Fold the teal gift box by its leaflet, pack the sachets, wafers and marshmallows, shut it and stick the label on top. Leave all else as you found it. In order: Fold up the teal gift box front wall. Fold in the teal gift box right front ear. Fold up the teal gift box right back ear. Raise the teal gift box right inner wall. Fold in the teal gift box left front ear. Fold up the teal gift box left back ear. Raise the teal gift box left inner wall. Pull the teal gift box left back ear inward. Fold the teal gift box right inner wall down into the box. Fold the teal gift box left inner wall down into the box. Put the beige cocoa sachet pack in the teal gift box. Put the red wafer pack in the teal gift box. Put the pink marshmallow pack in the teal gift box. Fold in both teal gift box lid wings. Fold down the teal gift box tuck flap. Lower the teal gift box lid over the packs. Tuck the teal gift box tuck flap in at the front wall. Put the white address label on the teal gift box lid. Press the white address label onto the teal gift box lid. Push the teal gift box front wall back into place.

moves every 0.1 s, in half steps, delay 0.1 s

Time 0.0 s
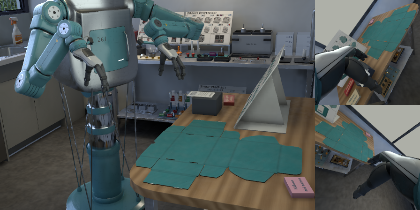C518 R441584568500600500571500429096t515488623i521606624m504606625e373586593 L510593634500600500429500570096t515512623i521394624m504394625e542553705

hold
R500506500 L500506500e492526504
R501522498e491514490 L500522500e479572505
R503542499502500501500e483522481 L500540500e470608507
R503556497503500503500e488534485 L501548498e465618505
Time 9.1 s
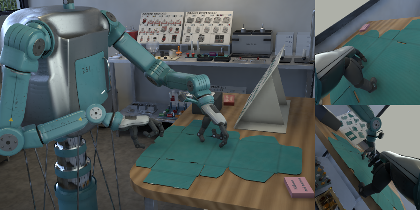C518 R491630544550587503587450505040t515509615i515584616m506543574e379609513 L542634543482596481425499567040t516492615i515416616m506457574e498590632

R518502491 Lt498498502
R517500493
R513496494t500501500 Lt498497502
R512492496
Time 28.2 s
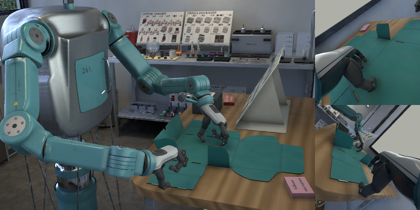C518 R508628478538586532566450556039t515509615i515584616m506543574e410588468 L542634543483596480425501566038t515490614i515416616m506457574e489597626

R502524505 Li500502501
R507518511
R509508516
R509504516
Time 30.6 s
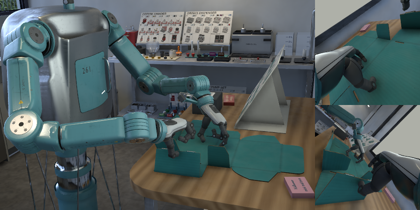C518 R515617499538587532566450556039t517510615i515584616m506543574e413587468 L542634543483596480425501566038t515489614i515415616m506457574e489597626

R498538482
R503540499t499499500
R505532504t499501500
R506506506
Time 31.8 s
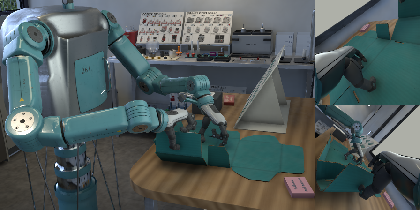C518 R517610506538587531567451557045t512504616i515584616m506545575e415585467 L542634543483597480425501566038t515489614i515415617m506457574e489596626

R506476500501504504500t505510498 Li501502500
R498464489499508508500m501498500
R491454489497510514500
R488452498495510520500
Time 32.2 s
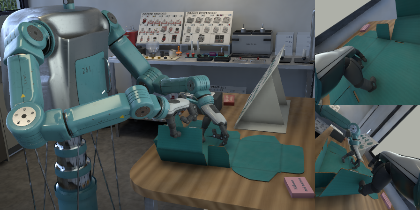C518 R517603506534590527571456555035t516514614i515584616m507543574e417581464 L542634543483597480425500566038t515489614i515416616m506457574e489597626

R485452506496512524500t501500500m499500500 Lt498495501
R487456508494512523500t499496501
R489462507495510520500 Li500502501
R495478502498506512500t498496501
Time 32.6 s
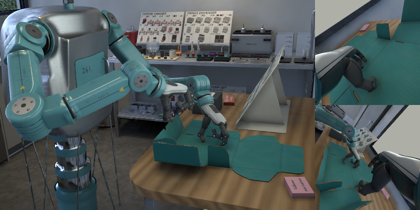C518 R513593508521595521581471550036t517513615i515584616m506543574e420574460 L542634543483597480425500566038t515490614i515416616m506457574e489597626

hold
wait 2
Rt500499501i500501501m500500501
Rt501495505i501506506m500501512
Rt501488508i503514508m499511532
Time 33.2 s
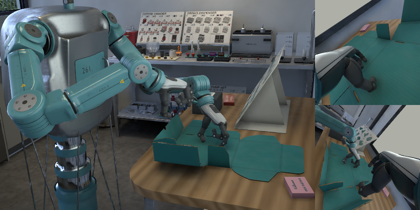C518 R512591508518596520583474549039t515510615i515584616m506543574e421572460 L542634543483596480425501566038t515490614i515416616m506457574e489597626

Rt497483507i505517507m498540547
R503502499t500484503i505513503m498560538
Rt502491500m499552518
Rt501495499i501502499m500526502
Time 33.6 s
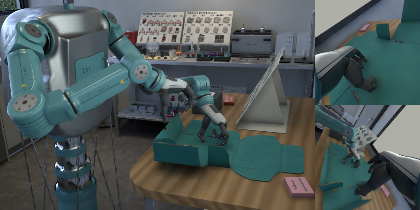C518 R512591508518596521583474549083t514492624i520604625m504577623e421572460 L542634543483596480425501566038t515490614i515416616m506457574e489597626

Rm500510499
hold
Rm500503500 Li499502500
hold
R509510510500506506500t500506501i500490501m500494500 L495516502t497495503i499499504
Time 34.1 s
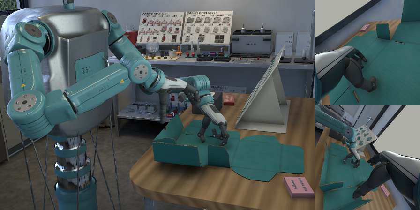C518 R512591508518596521583474549096t515487623i521605624m504606625e421572460 L542634543483596480425501566038t515490614i515416616m506457574e489597626

R518524527498518512500t500511501i500484501m500488500 L497492503t498494503e513492517
R524536540497526516500t500512501i500484501m500488500 L493464508501500498500t498495500i500502501e521486532
R524538546497528516500t500514500i500487500m500488500 L486438521499500491500t501501499i501502498e513492541
R522538546497530516500t500513500i500488500m500488500 L475428536497498484500t502505499i501501497
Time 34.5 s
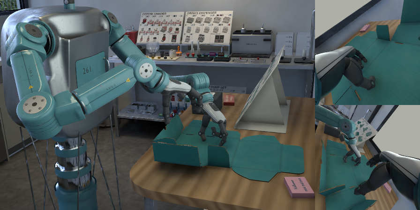C518 R515595512513598518590481539081t515497624i521591625m504596625e426575463 L542631544483597481425500566034t513485617i514415620m506457574e492595629

R522540546496530518500t500513500i500494500m500488500 L467432552496498480500t502506500
R522550546496528518500t500506500i500496500m500494500 L463434563495498477500i500499499
R521564543497526516500t500505500m500495500 L460436567496500475500
R515576531498520512500t500503500i500497500m500499500 L453446568496500473500
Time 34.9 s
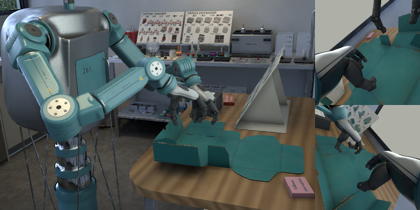C518 R520604522503599513598494519055t515511624i521581625m504583625e437579472 L535616554498597478425514565038t515490616i515416617m506457574e489597642

R509582518498512506500t500513499i500490499m500496499 L445462572496500473500
R504582508t500501500i500499500m500499500 L438486574496500475500
R499580502i500502500m500498500 L434510575493500477500
R498566499500500500500 L438530570495502479500
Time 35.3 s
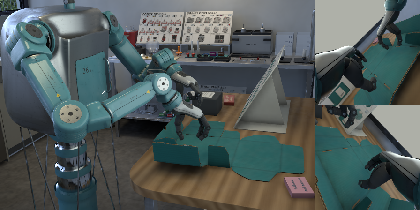C518 R522621527499599512600500509043t515519624i521574625m504580625e438586480 L525607569518595474430530564039t515490616i515416616m506457574e480599661

R500548500 L446542558495502484500
R502534501 L465556539496502488500
R500530500 L490568516
R498528499m500501501 L516562497
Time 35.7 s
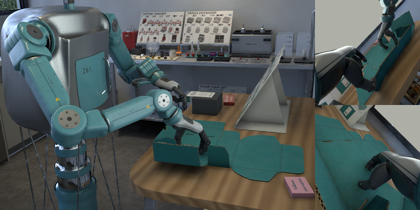C518 R522632527499599512600500509049t515514624i521579625m504578624e436589482 L514615581530591470435542563039t515490616i515416616m506457574e461597679

L537542485
Rm500503502 L539522486
Rm500504502 L522508493
Rt500502501 L507502498
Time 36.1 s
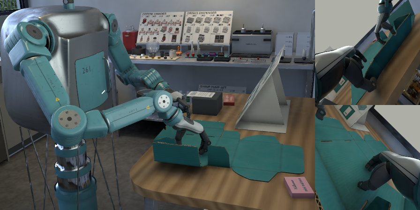C518 R523632527500599512600499509050t515513624i521579625m504576624e436590482 L519625579530591470435543563039t515490616i515416616m506457574e461598676

Rm500506503
Rt500502501
Rm501507503
Rt500502500
Rm501508502 L504502499
hold
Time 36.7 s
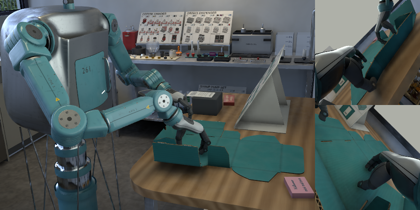C518 R523632527500599512600499509049t515514625i521579625m504577625e436590482 L520625579530591470435542563039t515490616i515416616m506457574e462599676

Rt499502500m500509502
Rm500509503
Rt499502500m500510503
L504500499
Rt499503500m500511503 L518496498
L534490495
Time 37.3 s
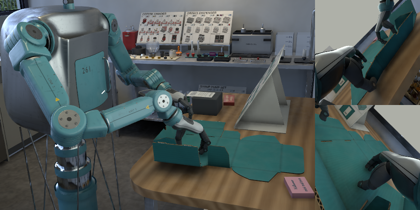C518 R523632527500599512600499509049t515514624i521579625m504577625e436590482 L521624579530591470435542563039t515490616i515416616m506457574e462598676

Rm500511503 L543486487
Rm500512503 L543488479502500501500
L541490472505500504500
Rm500513503 L540494465508500507500
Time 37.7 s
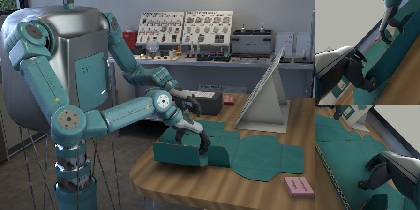C518 R523632527500599512600499509049t515514624i521579625m504578625e436590482 L529622576529591471435541564040t515492616i515416616m506457574e469598673

L534498457511500512500t500499499e557498450
L525502452513500513500t500498499
Rm500514503 L516508448513500513500
L508514446512500515500
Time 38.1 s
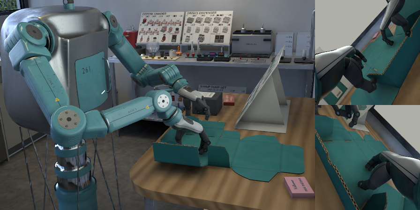C518 R523632527500599511600499509049t515514624i521579625m504578625e436590482 L534622567522595479432531567040t515491615i515416616m506457574e480598662

L501520443514500515500
Rt499502500 L492526442516500516500t501499500
Rm500515503 L483528450516502516500
L476524460514500513500
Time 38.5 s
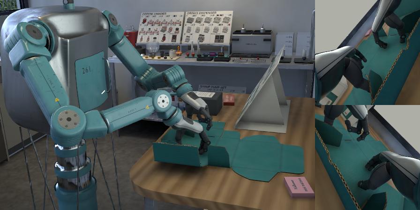C518 R522632527500599512600499509049t515515624i521579625m504578625e436590482 L533626556511599489430516569039t514490615i515416616m506457574e486599646

Rm500516504 L469520472509500510500
L468518483508500507500
L472516490506500506500t502501501
Rt499501500 L477514494
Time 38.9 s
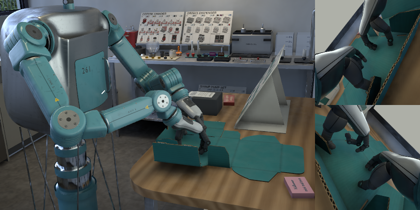C518 R522632527501599511600498509049t515515624i521579625m504578625e435590482 L526630551504600497429505571038t515490615i515416616m506457574e486600638

Rm501517503 L484512499
L489508501
L494506500
Rm500518503
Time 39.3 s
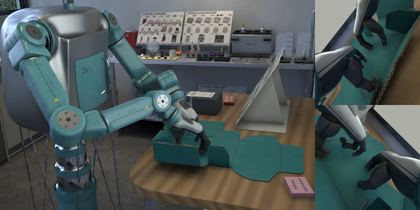C518 R522632527501599512600498509049t515515624i521579625m504578625e435590482 L522632551503600497429504571039t515490616i515416616m506457574e484601638

L503504499
hold
Lt501501499
Rm500519503
L505502498
L518496498500504500500
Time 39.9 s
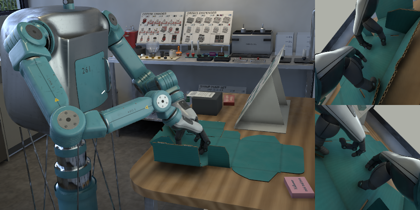C518 R522632527501599512600498509049t515515624i521579625m504578625e435590482 L522632551503600497429504571039t515490615i515416616m506457574e484601638

Rt499500500 L532486500497512497500
Rt499500501m500519503 L534472512489518490500
Rm500520503 L527462526482520485500
L517456542478522484500t499500501
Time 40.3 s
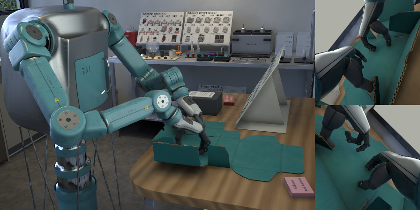C518 R522632527501599512600498509049t515515625i521579625m504580625e435590482 L527627552508599491437511577040t516491615i515416616m506457574e487599641

L511456555477524486500
L504464561477524486500
Rm500517502 L496474562477522488500
Rt500499499 L477492560478516490500
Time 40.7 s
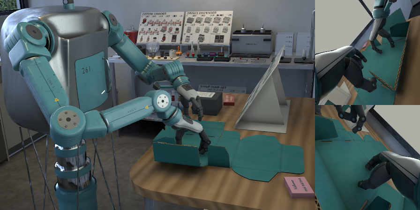C518 R522632527501599512600498509050t515515625i521579625m504581626e435590482 L528618564516595473454531583040t515491616i515416616m506457574e486595660

Rm500516502 L458508555484510492500
Rm500515502 L437512542491506497500
L424508524
Rm500514502 L429506490
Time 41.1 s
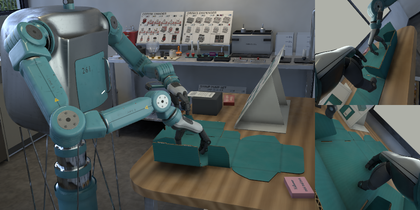C518 R523632527502599512600497509051t515514624i521579625m504582625e435590482 L517618574518591462461542582040t515491616i515416616m506457574e477590679

L446506460500500500500
Rm500513502 L478504448
Rm500513503 L507502454
Rm499512503 L533500467
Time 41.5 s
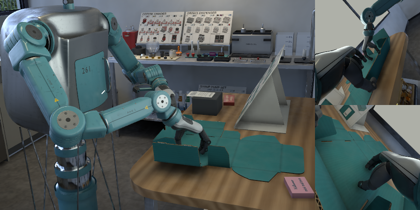C518 R522632527502599512600497509051t515514624i521579625m504582625e435590482 L508618566518590462461543582040t515491616i515416616m506457574e470597674

L543500479
Rt500500501m499511503 L546500484
L543500492
L534498524500502500500
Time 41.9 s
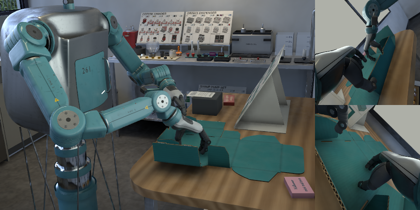C518 R523632527502599512600497509051t515514624i521579625m504581625e435590482 L516618562518591462461542582040t515491616i515416616m506457574e476598668

Rm500510503 L531500557502506501500t500499499
Rt501501500 L551504556504510501500
L577510533507514505500
Rm500510503 L597514508513514506500
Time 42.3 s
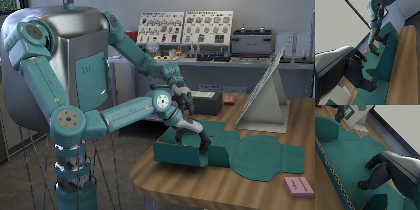C518 R523632527502599512600497509051t515514625i521579625m504581626e435590482 L525618571516591463466540585039t515490615i515416616m506457574e482589676

Rm500509503 L604514494513514505500t500501500
L604516487511514504500
L601518488508512503500
Rm499509502 L595524495494506500500
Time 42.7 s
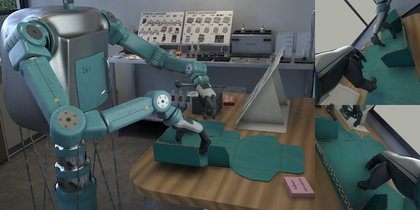C518 R523632527502599512600497509051t515514625i521579625m504581626e435590482 L547621571509595469474532591039t515491615i515416616m506457574e497580668

L589530501480502495500
Rm499508502 L576532505475500493500
Rt501502500 L562532504475498492500
L535522502485498495500
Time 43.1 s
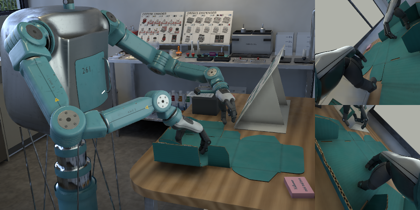C518 R523632527502599512600497509051t515514625i521579625m504581626e435590482 L564626570511589456477545586040t515491615i515416616m506457574e500583656

L513512500
hold
Rt501503500m499507503
hold
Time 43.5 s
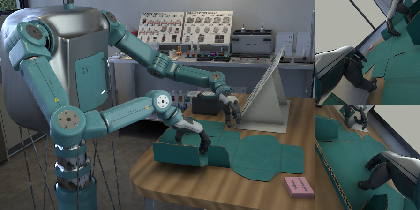C518 R523632527501599512600497509051t515514624i521579625m504581625e435590482 L567628570513587452477549584040t515491615i515416616m506457574e499586651

Rm499506502
L503508497
L504518495498500499500
L502520488
Rm500505502 L500514483
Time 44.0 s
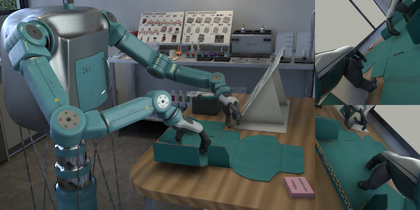C518 R523632527501599512600497509051t515514624i521579625m504581625e435590482 L567629570513587452477550584040t515491615i515416616m506457574e499587650

L498504482
Rt501504499 L497504484
L498502487t500500501
Rm500504502 L498498487
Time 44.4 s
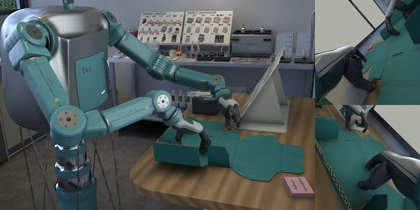C518 R523632527501599512600498509051t515514624i521579625m504581625e435590482 L566630567513587452477550584040t514491615i515416616m506457574e499587648

Rt501504500 L499492489
L499484491t502497500
Rt501504501 L498478489t503496499
Rm500504503 L497472484t504496499
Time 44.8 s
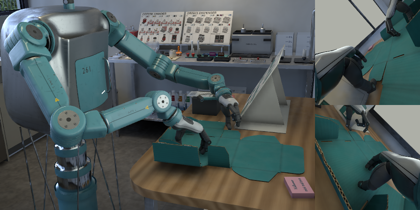C518 R523632527502599512600497509050t515514624i521579625m504581625e435590482 L566628567513587452477549584042t513493616i515416616m506457574e499587649

Rm500503503 L496470480t505495499
L494468475
L490468467t505495499
L487472459t506496499
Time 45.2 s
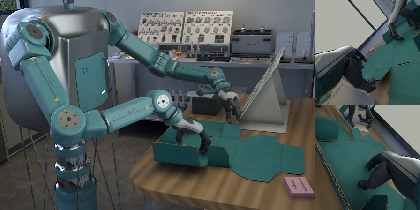C518 R523632527501599511600498509050t515514625i521579625m504580626e435590482 L565622565514587453478549584040t513491616i515416616m506457574e501584651

Rm500503502 L485480452t506497499
L483488445
Rt500503500 L482498443t504501501e505498479
L481508445t502503501
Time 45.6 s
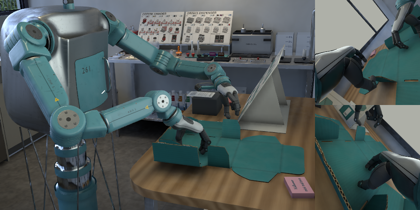C518 R523632527502599511600497509050t516515625i521579625m504580626e435590482 L562615556513587452477549584035t517486614i515416616m506457574e503582649

L482518449t501506502
Rm500502501 L483528452t500507502
L485534457t499507502
Rt500503499 L488536462t498504501
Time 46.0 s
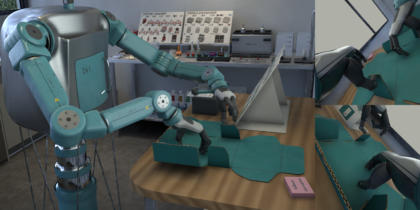C518 R523632527502599512600497509050t515515625i521579625m504580626e435590482 L558617545513587452477550584038t518489615i515416616m506457574e503583643

L491540470
Rm501501502 L497538478t498502500
Rt500503500 L498530487
L500524494t498500499
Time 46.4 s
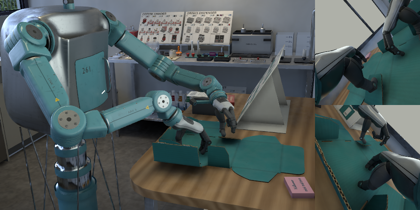C518 R523632527501599512600498509050t516514624i521579625m504580625e435590482 L556624539513587452477550584041t516493616i515416616m506457574e501586636

Rt499503500m500501502 L501516496t499499499
hold
hold
Lt499499500
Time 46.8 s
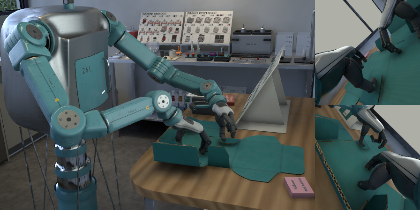C518 R523632527501599512600498509050t516514624i521579625m504580625e435590482 L556627538513587452477550584041t515492615i515416616m506457574e500587634

hold
Rm500500502
Lt500499501
L504494501
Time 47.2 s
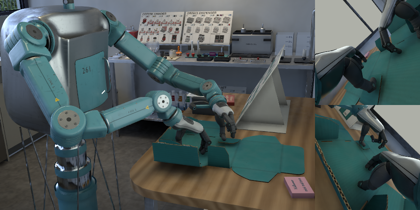C518 R523632527501599512600497509050t516514624i521579625m504580625e435590482 L556627538513587452477550584040t514491615i515416616m506457574e500587634

L507476505500502500500
Rt498504501 L510460514t501500500
L512454525
L515456535
